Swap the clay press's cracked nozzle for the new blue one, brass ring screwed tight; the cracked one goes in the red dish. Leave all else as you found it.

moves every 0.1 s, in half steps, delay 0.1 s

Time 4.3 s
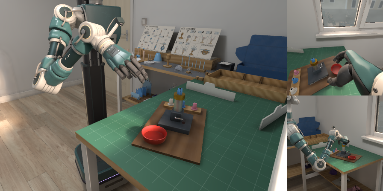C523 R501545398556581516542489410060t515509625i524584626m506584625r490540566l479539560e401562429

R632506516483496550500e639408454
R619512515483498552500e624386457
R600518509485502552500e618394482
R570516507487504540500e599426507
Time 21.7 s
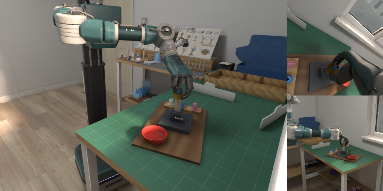C523 R536561402499600500563500422034t517523624i524572625m505572625r490543556l478542551e438507410

R500494500498406498500e454494484
R500494500499416496500
R502494500501420496500
R500494500499422496500t498518495m501491497
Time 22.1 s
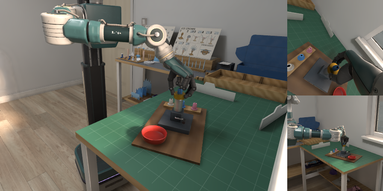C523 R535561402499600500598501478034t517523624i524572625m505572625r490543556l478542551e429508406

R502494500499422496500
R502494500498418498500
R502496500498414498500
R502496502501418496500
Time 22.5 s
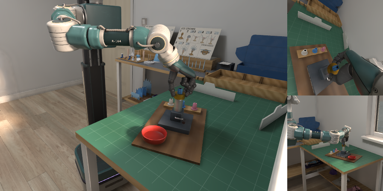C523 R535561402499600499593502537034t516523624i524572625m507572626r490543556l478542551e433513408

R502496502501428496500
R502496502500448498500t499509498i499495499m500495499
Rt501500500i500499500m500499500
R501496504498508500500t500499500i500501500m500501500e491496494
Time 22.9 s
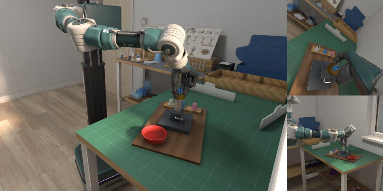C523 R535561401499600500567501574034t516523624i524572625m507572626r490543556l478542551e447513415

R500496502500538500500t500499500i500502500m500502500e452502474
R500496502500562500500t500499500i500503500m500503500
R500496502500576500500t500498500i500503500m500503500
R499498504502582500500t500494500i500506500m500505500r500499504l501498502
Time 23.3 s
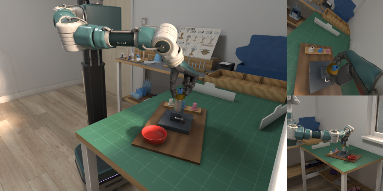C523 R535561401499600499588501548039t516520624i524575625m507575626r490543556l478542551e439513411

R501498504502580498500t499495500i500504500l500499502
R501498506500576500500r500498507l501498506
R501498506502576500500r500500504l500499505
R501500504502578500500i499500500m500500499r500501503l500499503
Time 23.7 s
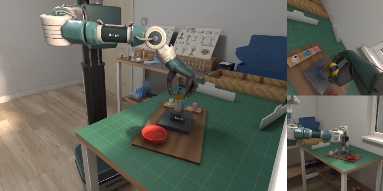C523 R535560402500600499600500491049t515515624i524579625m507579626r490541562l479540555e429509406

R502500502502580500500r500500502l500500502
R501500504502586502500l500500502
R502500502500596502500
R501500504500602502500r500499501
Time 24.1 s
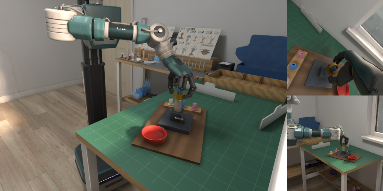C523 R535560402500600500575500434049t515515624i523579625m507579625r490541564l478540558e432505407

R502500502502604502500r500499501l501500501
R500502502501604504500e588506549
R499502504501602504500t500502500i500498500m500499500r500500501
R499500506501590504500t500507500i500493500m500493500
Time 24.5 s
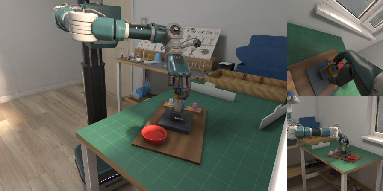C523 R536560401501600500509500400049t515515624i523579625m507579625r490540565l479539559e447506414

R499502506502574502500t500512500i500488500m500488500
R497502505500546502500t500507500i500492500m500492500
R497500503500514502500t500504499i500499499m500500499
R497500503500480500500t501512497i499496498m499497498r500500497l500500498e489490485
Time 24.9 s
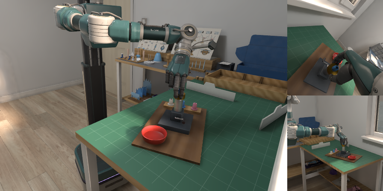C523 R536560401501600499464499407036t515521625i524572626m507572626r490541566l479539559e460507424

R497500503500452500500t502519495i499492498m499493497
R498498502500426500500l501500497
R498498500500408500500t500518496i499489498m500491498r500500497
R498498500500400498500m500491498l501500498e415496449
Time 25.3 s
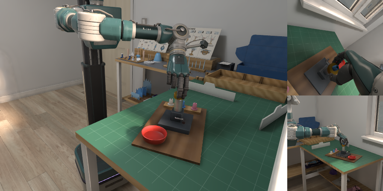C523 R536560402500600499505499400034t516523624i524572625m506573624r490540563l479540557e453506418

R500496500500398498500r500500497l500500498
R500496502498398498500r500500497l500500498e424498463
R500496502499398496500
R500496502499404496500r500501497l500501498e449500481
